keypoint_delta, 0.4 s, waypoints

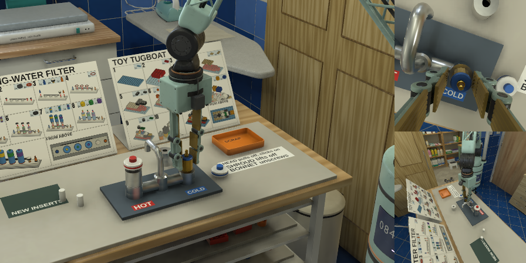R -25 786 1421, 0 100 0, 77 0 63, 46. Camera 886, 0 44 90, 100 -1 0

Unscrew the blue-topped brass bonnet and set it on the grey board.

R500500500485501540515501460
